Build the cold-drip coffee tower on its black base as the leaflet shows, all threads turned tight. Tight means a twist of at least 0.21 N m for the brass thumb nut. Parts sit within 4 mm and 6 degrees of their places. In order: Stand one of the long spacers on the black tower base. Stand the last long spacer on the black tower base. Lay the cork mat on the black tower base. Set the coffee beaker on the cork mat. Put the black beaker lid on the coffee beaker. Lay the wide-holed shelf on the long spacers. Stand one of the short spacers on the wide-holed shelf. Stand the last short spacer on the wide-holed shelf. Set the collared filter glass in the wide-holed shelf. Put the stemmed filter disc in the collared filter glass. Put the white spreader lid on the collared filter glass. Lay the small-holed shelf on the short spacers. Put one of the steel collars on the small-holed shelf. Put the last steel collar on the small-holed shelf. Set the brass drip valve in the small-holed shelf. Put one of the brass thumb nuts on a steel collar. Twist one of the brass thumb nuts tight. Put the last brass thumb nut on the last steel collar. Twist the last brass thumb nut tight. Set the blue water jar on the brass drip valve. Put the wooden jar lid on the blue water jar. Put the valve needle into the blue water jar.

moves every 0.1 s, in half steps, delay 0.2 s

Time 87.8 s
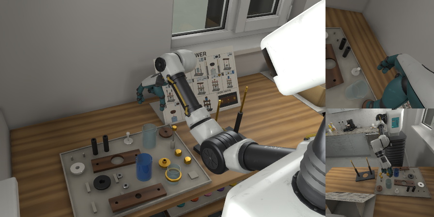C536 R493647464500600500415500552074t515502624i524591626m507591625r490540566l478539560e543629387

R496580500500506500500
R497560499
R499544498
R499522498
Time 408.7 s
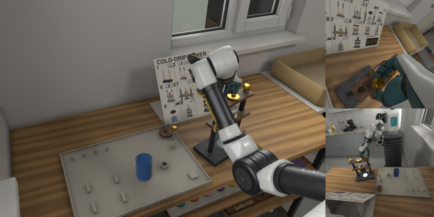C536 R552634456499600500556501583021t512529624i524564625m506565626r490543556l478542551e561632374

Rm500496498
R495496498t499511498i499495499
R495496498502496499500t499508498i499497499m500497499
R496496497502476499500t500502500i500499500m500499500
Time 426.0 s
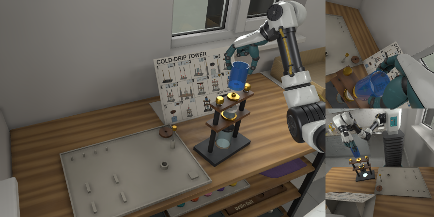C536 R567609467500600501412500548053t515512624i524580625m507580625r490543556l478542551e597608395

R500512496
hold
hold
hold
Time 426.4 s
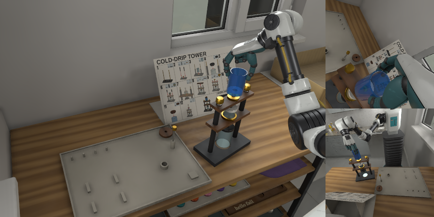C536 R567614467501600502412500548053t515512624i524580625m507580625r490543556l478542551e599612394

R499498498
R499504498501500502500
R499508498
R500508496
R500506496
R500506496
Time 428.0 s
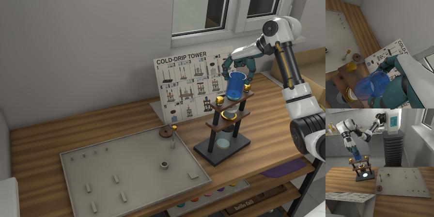C536 R567619467500600502412499548056t515510624i524581625m507581625r490543556l478542551e601615392

R498462496t500493500i500509500m500509500
R497452495t500496500i500505500m500505500r500498507l501498506
R498448496497500499500l501499504
R498456496496500500500r500500503l500500503
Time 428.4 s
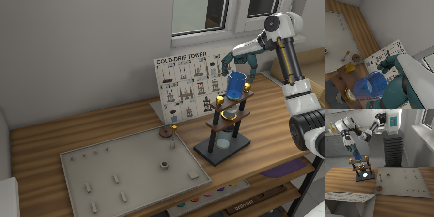C536 R567614467500600502412499548074t515502624i524592625m507591625r490542559l478541554e600613393

R498472496t500501500r500500502l500500502
R498486496r500500502
hold
Rr500500502l501500501
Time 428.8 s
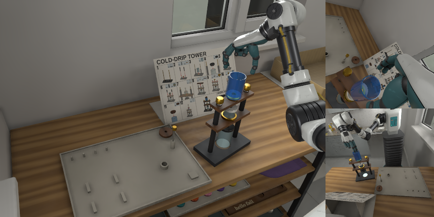C536 R567608467500600500412500548075t515502624i524592625m507592625r490541564l478540558e597607396

hold
B503500500
B510500500
B520500500
B529501500
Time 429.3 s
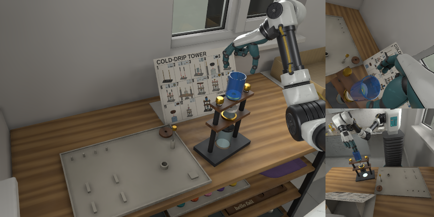C536 R567607467500600500412500548074t515502624i524592625m507592625r490540566l479540559e596607396

B536501500
B539501500
B539501500
B534501499
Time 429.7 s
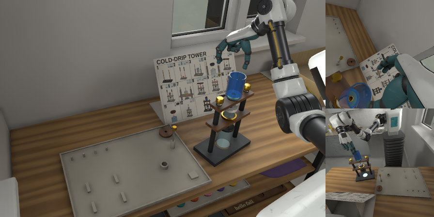C536 R561607476500600500412500548074t515502624i524592625m507592625r490540566l479540559e590607405

B527500499
B518500500
hold
hold
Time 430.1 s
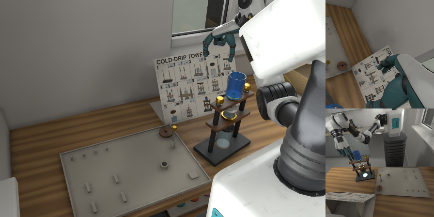C536 R552608490500600500412500548074t515502624i524592625m507592625r490540566l479540559e582607417

hold
hold
hold
hold
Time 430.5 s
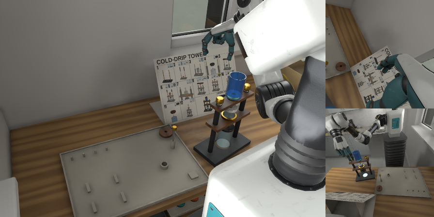C536 R552607490500600500412500548074t515502624i524592625m507592625r490540566l479540559e582607419

hold
hold
hold
hold
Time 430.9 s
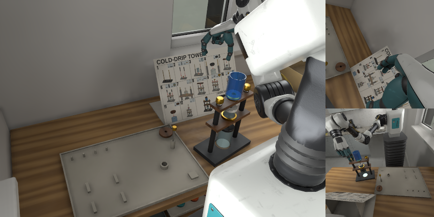C536 R551608491500600500412500548074t515502624i524592625m507592625r490540566l479540559e581607419

hold
R484518494500510500500t500502500
R470542492500520500500t500506501i499498500m500498500r500500499
R456568488500532500500t500503500i500496500m500496500
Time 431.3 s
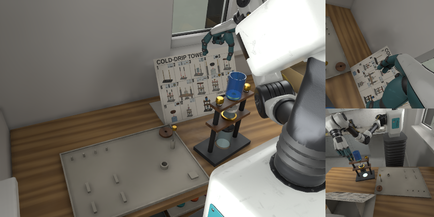C536 R551607490500600500412500548074t515502624i524592625m507592625r490540566l479540559e581607419

R450578488500538500500t500505500i500498500m500498500
R445586486500540500500t500499500i500498500m500498500
R442588485500542500500t500499500
R442588485502542499500
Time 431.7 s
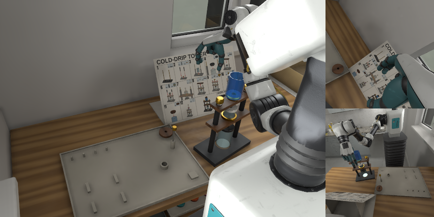C536 R544619489500600500422500563067t515507624i524589625m507589625r490540566l479540559e578618414

R443586487502542499500
R443586487502542499500
R445588486500542500500
R444588485500542500500
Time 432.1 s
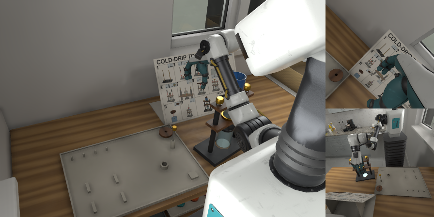C536 R533637487500600500443500582067t515506624i524588625m507588625r490540566l479540559e568632405

R445588486499542498500r500500501
R443588487501540497500
R443588487502540499500
R447590487502542499500
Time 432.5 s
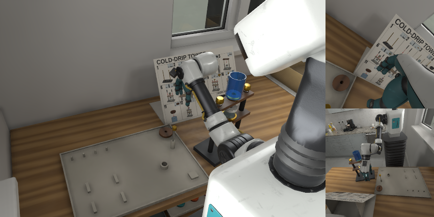C536 R522655485500600499469500595067t515506624i524588625m507588625r490540566l479540559e556640395

R452592487502542499500
R462590489502538499500
R472586491500532500500
R484574494500520500500
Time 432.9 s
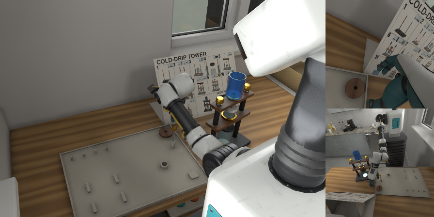C536 R512673483500600500497500600067t515506624i524588625m507588625r490540566l479540559e545641387

R495556498
R499528498
hold
hold
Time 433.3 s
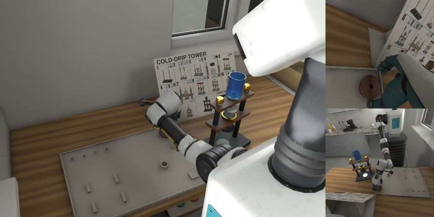C536 R508688482500600499512501599067t515506624i524588625m507588625r490540566l479540559e541640386

hold
hold
R501498497
R501502497500502500500
R501506497
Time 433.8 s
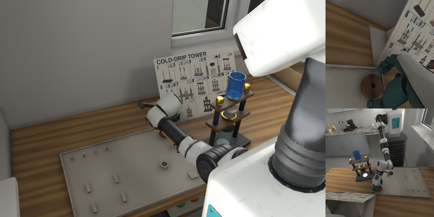C536 R508690482500600500512500599067t515506624i524588625m507588625r490540566l479540559e541640386

R499508498
R498508496
R499506498
R499506498
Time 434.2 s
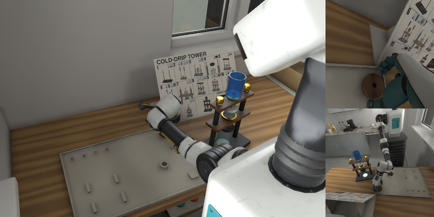C536 R508692482500600500512500599067t515506624i524588625m507588625r490540566l479540559e541640386

R499506498
R500506496
R501506497
R501506497
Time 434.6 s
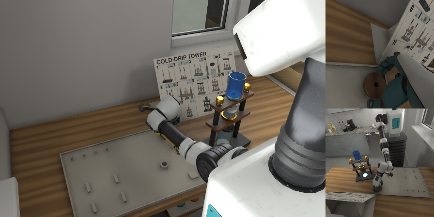C536 R508693482500600499513500599067t515506624i524588625m507588625r490540566l479540559e541640386

R499502498
hold
hold
Rt500510500i500489500m500490500
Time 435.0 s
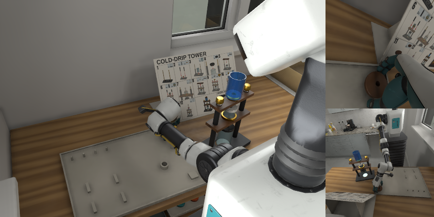C536 R508695482500600500513500599067t515506624i524588625m507588625r490540566l479540559e541640386

Rt500504500i500498500m500498500r500500499
Rt500503500i500497500m500497500
Ri500499500m500499500
Rt500505500i500495500m500495500r500500499
Rt500510499i500494499m500494499r500500497l500500497
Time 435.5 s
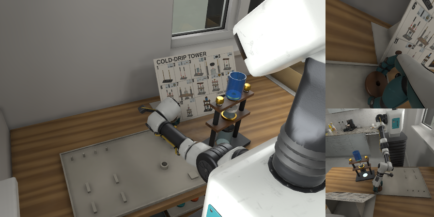C536 R508695482500600500513500599056t515511625i524582626m507582626r490540566l479540559e541640386

Rt501511499i499494500m500494499
Rt501512499i499494500m500494499r500500497
Rt501512499i499493500m500493499r500500497l501501498
Rl501501498
Rr500500497l501501498
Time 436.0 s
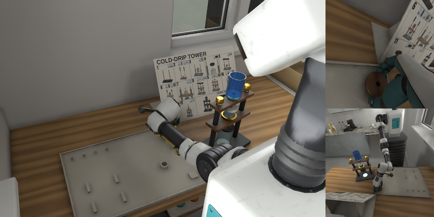C536 R508695482500600500513500599053t515512624i524581626m507581625r490540562l478540556e541640386

R501492497l500500498
R501476497r500501497l500500498
R501454497503496501500
R498424496503488501500r500501498l500501498
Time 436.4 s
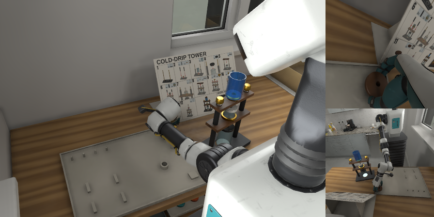C536 R508695482500600500513500599053t515512624i524580626m507580626r490540559l479541553e541640386

R498404496500480500500
R499386498500474500500
R501382497500470500500i500494499r500501499
R501378497499470498500
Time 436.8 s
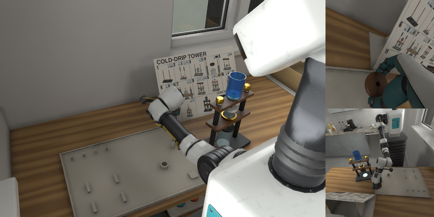C536 R508683482500600501506499600053t515512624i524580626m507580626r490541557l478541551e542641385

R501378497499470498500
R499376498500470500500
R499378498500470500500
R504376498500472500500
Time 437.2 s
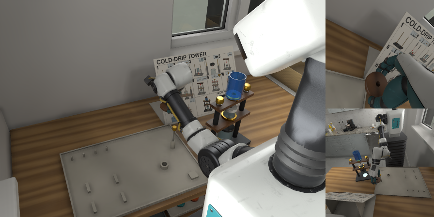C536 R508657482500600501483499599053t515512625i524580625m507580626r490542556l478542551e543638389

R512380501500474500500
R528386507498482501500
R547394515
R570412522
